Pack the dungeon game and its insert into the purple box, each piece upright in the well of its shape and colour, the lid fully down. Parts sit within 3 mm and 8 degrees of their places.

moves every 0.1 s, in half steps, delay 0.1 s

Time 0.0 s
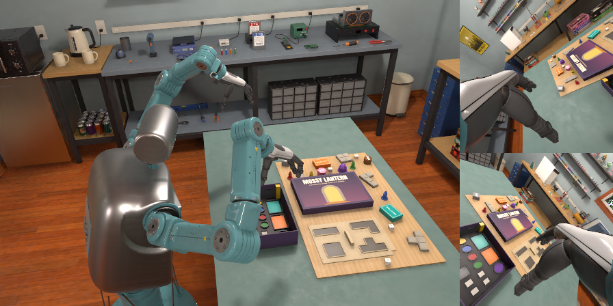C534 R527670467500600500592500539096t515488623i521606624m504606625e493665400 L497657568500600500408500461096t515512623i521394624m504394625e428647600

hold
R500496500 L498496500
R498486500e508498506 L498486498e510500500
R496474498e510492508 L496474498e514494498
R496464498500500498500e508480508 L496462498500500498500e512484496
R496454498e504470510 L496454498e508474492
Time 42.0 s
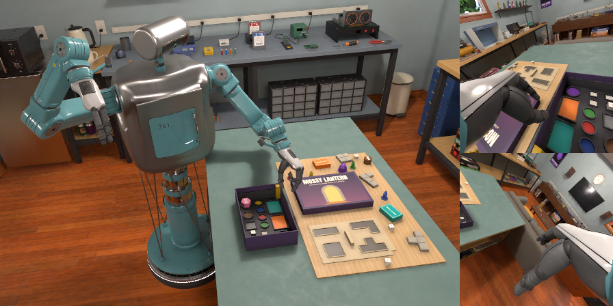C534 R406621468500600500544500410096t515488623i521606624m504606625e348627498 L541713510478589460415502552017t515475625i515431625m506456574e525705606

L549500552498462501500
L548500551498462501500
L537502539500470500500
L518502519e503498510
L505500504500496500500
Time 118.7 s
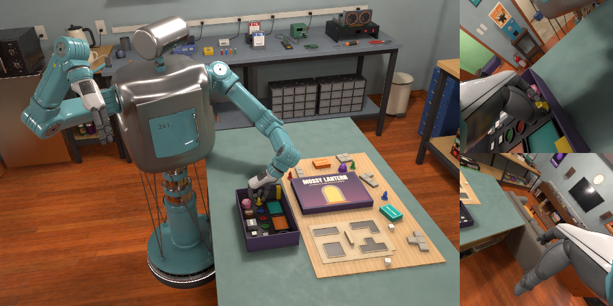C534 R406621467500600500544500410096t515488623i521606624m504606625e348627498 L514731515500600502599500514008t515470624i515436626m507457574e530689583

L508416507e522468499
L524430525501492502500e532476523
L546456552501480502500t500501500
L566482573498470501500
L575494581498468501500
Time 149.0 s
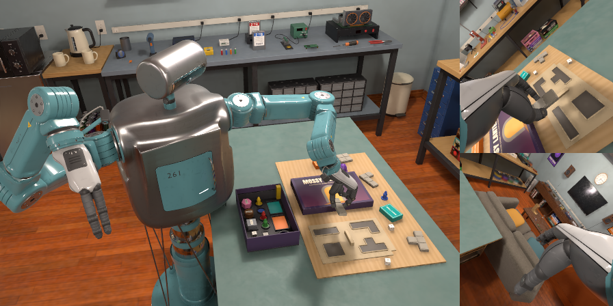C534 R428621384500600500545500411096t515488623i521606624m504606625e370627415 L578708476484598491402483493011t515471624i515435625m507455563e573655551

hold
hold
E509504
E532513
Lt500489497i502511497 E562526
E585535
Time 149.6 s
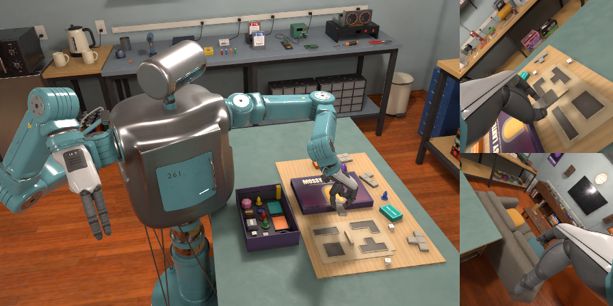C534 R428621384500600500545500410096t515488623i521606624m504606625e370627414 L578708476483598491402483493011t515471624i515435625m507455563e573655551

E589536
E571529
hold
hold
hold
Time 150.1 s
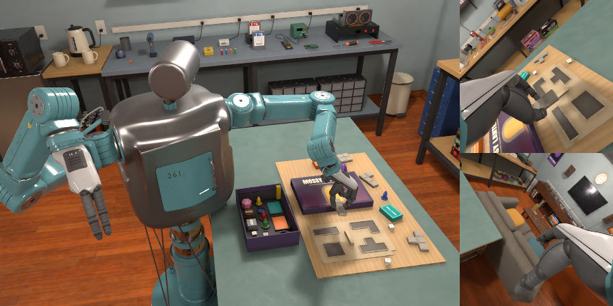C534 R428621384500600500545500410096t515488623i521606624m504606625e370627414 L578708476483598491402483493011t514471624i515435625m507455563e573655551

hold
hold
hold
hold
L500480500
L500464500
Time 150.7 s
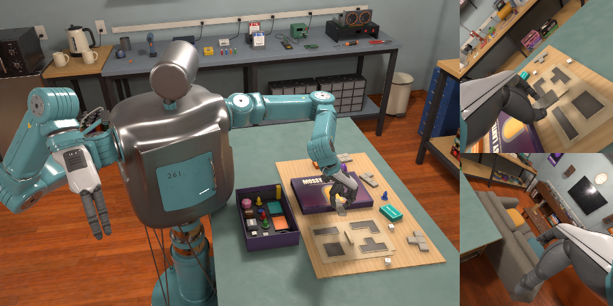C534 R428621384500600500545500410096t515488623i521606624m504606625e370627414 L578708476483598491402483493011t514471624i515435625m507455563e573655551

L500472500
L500490500
L500498500
hold
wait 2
L496500496500506500500
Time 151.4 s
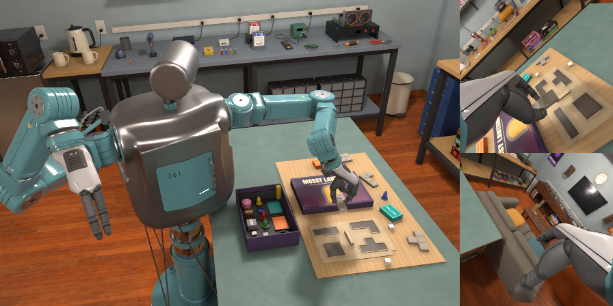C534 R428621384500600500545500410096t515488623i521606624m504606625e370627414 L578703476483598491402483493011t514471624i515435625m507455563e573654551

L489498491500514500500
L483498485500524500500e500510498
L479496479500534500500e500514500
L472496476500544500500e498520496
L470494474500550500500e498520498
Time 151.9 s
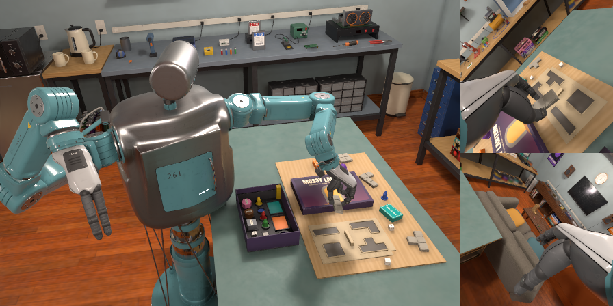C534 R428621384500600500545500410096t515488623i521606624m504606625e370627414 L575702473482598494402483509011t514471624i515435625m507455563e573656550

L469496478500556500500t502489497e496524502
L469496480500560500500e494528504
L471496482500560500500e494530506
L477496485500558500500e492534504
L481496491500558502500e490542503
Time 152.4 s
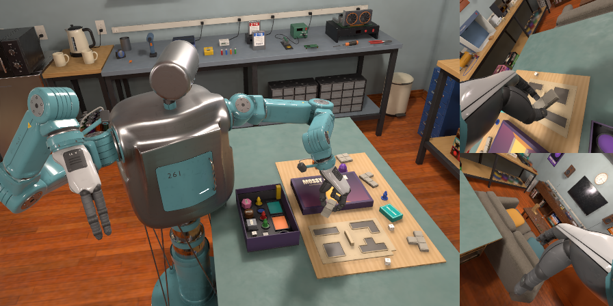C534 R428621384500600500545500411096t515488623i521606624m504606625e370627414 L567701468482598504418483555011t515471624i515435625m507455563e572662550

L488498495500556502500e486548503
L492500500500554500500e484552499
L498500506500552500500e480558497
L505504510500548500500e478560493
L511504513500542500500e478554493
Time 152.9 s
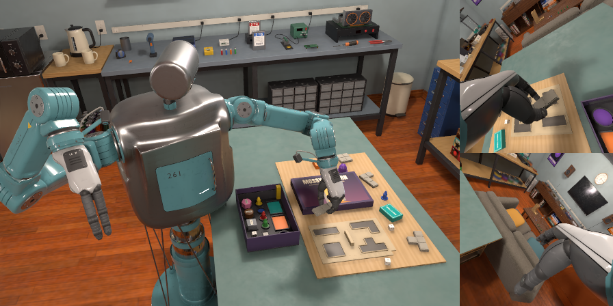C534 R428621384500600500545500411096t515488623i521606624m504606625e370627414 L564701467485598512455483588011t515471624i515435625m507455563e568675550

L513506515500538498500e480544493
L513506517500532498500e482534495
L513508517500526500500e486524497
L513506515502520500500e490516499
L511504509502512500500e496510498
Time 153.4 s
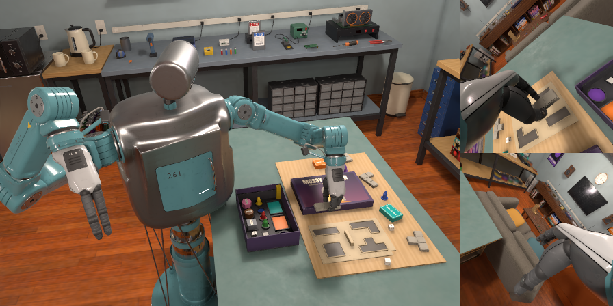C534 R428621384500600500545500411096t515488623i521606624m504606625e370627414 L567702472490598515485483598011t515471624i515435625m507455563e563686550

L504502506
L500502502500502500500
hold
hold
L500522500
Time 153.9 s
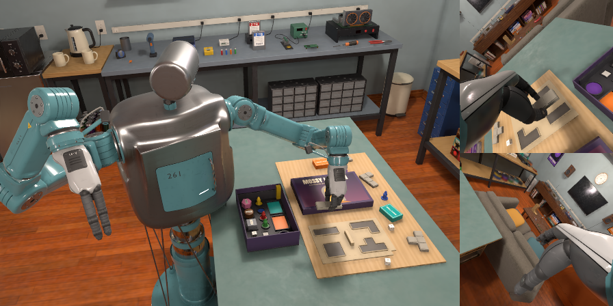C534 R428621384500600500545500410096t515488623i521606624m504606625e370627414 L568703473491598516491483598011t515471624i515435625m507455563e562688550

L500546500
L500566500
L500572500500500498500
L500564500
L500550500
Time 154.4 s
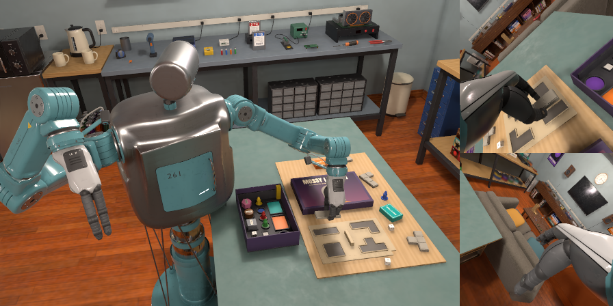C534 R428621384500600500545500411096t515488623i521606624m504606625e370627414 L569715473491598516491483598011t515471624i515435625m507455563e559692553

L500528500
hold
hold
hold
L500514506498496500500
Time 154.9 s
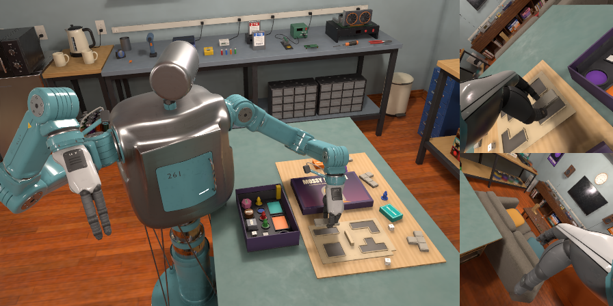C534 R428621384500600500545500410096t515488623i521606624m504606625e370627414 L568722473492598516491483598011t515471624i515435625m507455563e556694554

L501530510496494500500
L498540508
L500540504
L500530500
L500516500
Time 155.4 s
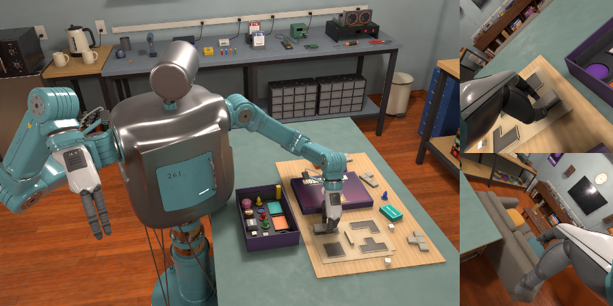C534 R428621384500600500545500410096t515488623i521606624m504606625e370627414 L569730474491599514489485598011t515471624i515435625m507455563e553697557

L500506500
L502502500
L504500498
L506500496498500500500
L504502500490500497500
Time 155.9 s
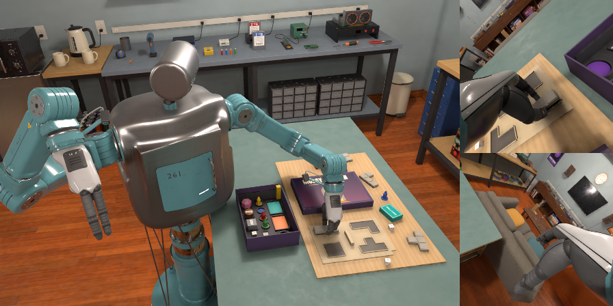C534 R428621384500600500545500410096t515488623i521606624m504606625e370627414 L569731474491599514489485598011t515471624i515435625m507455563e552698557

L498504504479500491500
L497506508475500488500
L497506508477500487500
L498504506486498493500
hold
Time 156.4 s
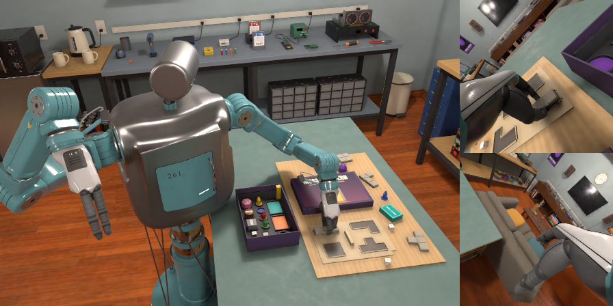C534 R428621384500600500545500411096t515488623i521606624m504606625e370627414 L569733475499600497488503599011t515471624i515435625m507455563e546701565

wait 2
Lt501494499i501505499
Lt500499500i500501500
Lt500501500i500499500
Lt500502500i500499500
Lt500502500i500498500
Lt500503500i500497500
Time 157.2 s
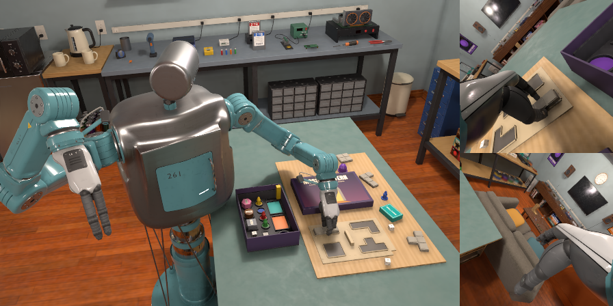C534 R428621384500600500545500410096t515488623i521606624m504606625e370627414 L569733475500600496487504599013t515472624i515433625m507455563e544701566

Lt500506500i500495500m500501504
Lm500502507
Lt500504500m499501508
Li500499500m499500506
Lm500499504
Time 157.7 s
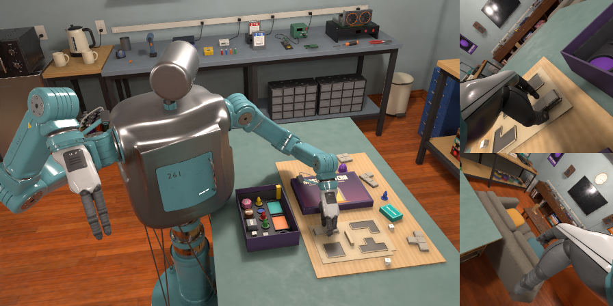C534 R428621384500600500545500410096t515488623i521606624m504606625e370627414 L569733475500600496487504599021t515479624i515428625m507457569e544701566

Lm500500502
L500498500m500500502
L500494500
L500480500e504498496
L500456500e512492493
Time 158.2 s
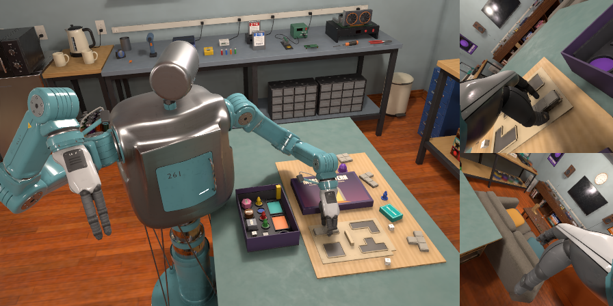C534 R428621384500600500545500410096t515488623i521606624m504606625e370627414 L569732475500600496487504599022t515479624i515427625m506457574e545701566

L507440492500500498500t500496500i500504500
L523434479502498496500i500503500
L540450461504496494500t500499500i500501500
L559474444503494492500t500499500i500501500
L568492434503492490500t500494499i500506499m500500499
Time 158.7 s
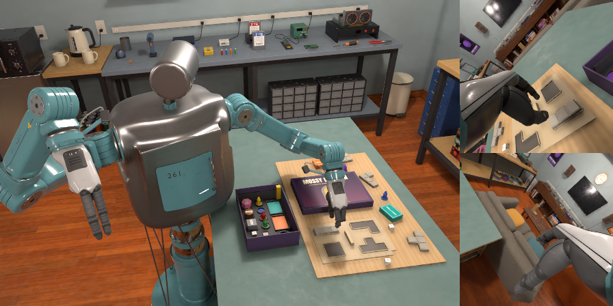C534 R428621384500600500545500410096t515488623i521606624m504606625e370627414 L575718469503600498486503599018t515477624i516429625m506457574e552697560

L572498429503492488500t500499500i500501500m500499500
L574500429503492486500t500495499i500505499m500500499
L574500429503492486500t500502501i500499501m500500501
L572500429503492488500
L570502430503492488500
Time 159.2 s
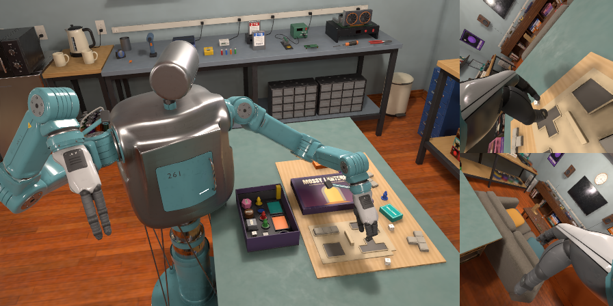C534 R428621384500600500545500410096t515488623i521606624m504606625e370627414 L595718451513599503478500598014t515474624i516432625m506457574e560692539

L560506440503494488500t500501500
L545512455501496490500
L526514472
L509510487500498496500
hold
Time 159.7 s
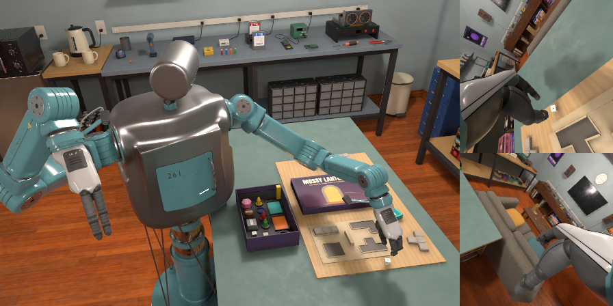C534 R428621384500600500545500410096t515488623i521606624m504606625e370627414 L607720440520598506474500597016t515475624i516431626m506457574e561689522

hold
hold
hold
L502506500500510500500
L502512500500522500500
L504516502500530500500
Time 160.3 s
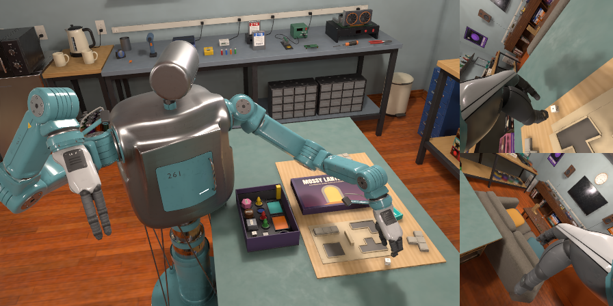C534 R428621384500600500545500410096t515488623i521606624m504606625e370627414 L607720439521598505476500597016t515475624i516431626m506457574e561689522

L504518502498532502500
L502520500498534502500
L500520500500536500500
L502520500500536500500
L502520502500534500500
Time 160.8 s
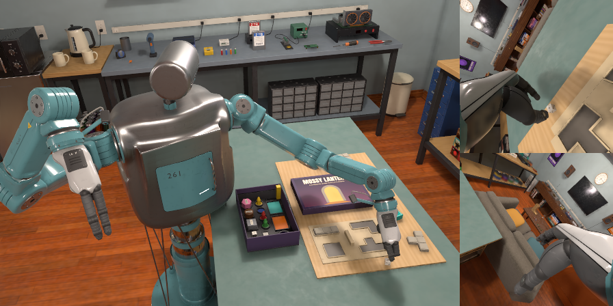C534 R428621384500600500545500410096t515488623i521606624m504606625e370627414 L608725439521598499506500600016t515475624i516431626m506457574e562687522

L502520502500530500500
L502522502500522500500t500497500i499504500
L502526500500512500500t500491500i499506500
L500532500t500489500i500507500
L500524500t500495500i501507500
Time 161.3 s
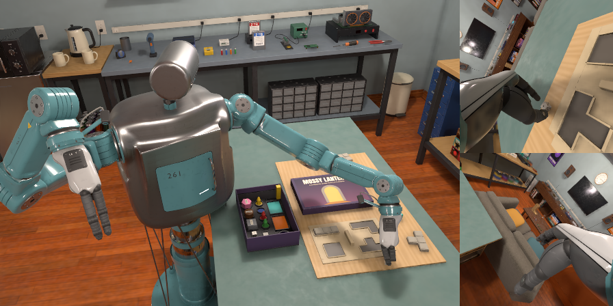C534 R428621384500600500545500410096t515488623i521606624m504606625e370627414 L608731439520598494528500596011t515472625i515434626m506457574e561685517

Lt500498500i500504500
Lt501495498i501508497m500500499
Lt501488496i502512496m500500497
Lt501486495i502512495
Lt501485495i502513495m500500497
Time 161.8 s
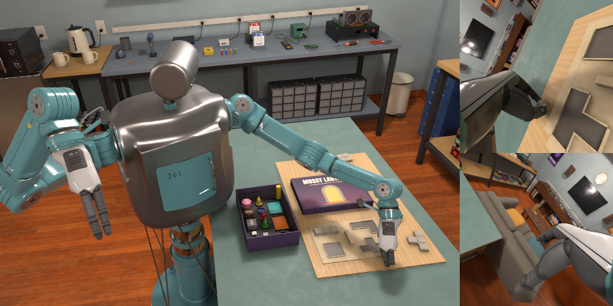C534 R428621384500600500545500410096t515488623i521606624m504606625e370627414 L608734439520598494528500596003t515467624i516441625m506457573e561686517

Lt502485495i502514495m500500497
L500484500m500500497
L500458500m500500497
L500434500
L498420500m500500497
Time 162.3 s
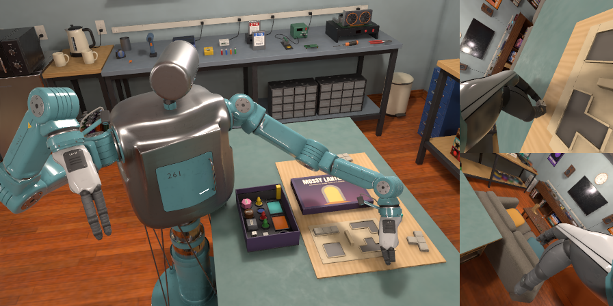C534 R428621384500600500545500410096t515488623i521606624m504606625e370627414 L608730439520598494528500596002t515466624i516440625m506456569e562685517

L484422505498506500500
L463440514496514500500t502486495m500500497
L439464524494524500500
L420484529492530500500m500499498
L408498532490534501500
